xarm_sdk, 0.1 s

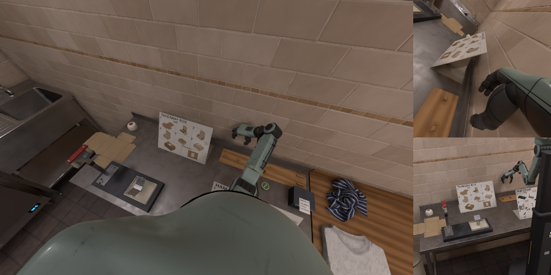R 690 46 211, 18 8 -98, 25 96 12, 62, tips 20 16 149, 31 96 150, 8 96 150, -13 48 80. Base. Head 24 53. Camera 97 30 961, 55 24 -80, 41 -91 0
arm.set_servo_cartesian([690.4, 46.1, 211.4, 173.0, 8.7, 164.3])
arm.set_gripper_position(454)
arm.move_thumb(19.7, 15.6, 148.9)
arm.move_index(30.8, 96.1, 150.1)
arm.move_middle(8.2, 96.4, 149.8)
arm.move_ring(-13.3, 48.5, 80.0)
base.move(0.0, 0.0, 0.0)
head.move(24.0, 53.0)

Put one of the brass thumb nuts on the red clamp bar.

arm.set_servo_cartesian([687.8, -2.2, 188.1, 174.9, 5.8, 161.5])
arm.set_gripper_position(456)
arm.move_thumb(19.8, 15.5, 148.9)
arm.move_index(30.8, 96.3, 150.1)
arm.move_middle(8.2, 96.5, 149.8)
arm.move_ring(-13.3, 47.7, 79.5)
base.move(0.1, 0.0, 0.0)
